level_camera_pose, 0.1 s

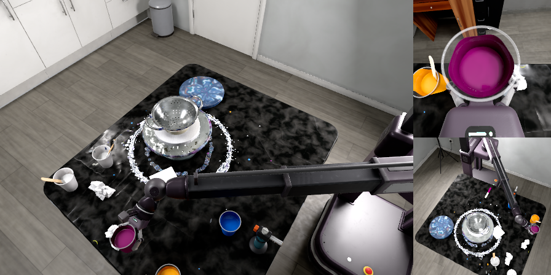R -257 905 279, -49 54 -68, -81 1 58, 60. Camera 1058, 0 79 62, 100 0 0
R436726320451554432419501558060

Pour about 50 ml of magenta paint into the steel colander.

R436719320451554432419501558059
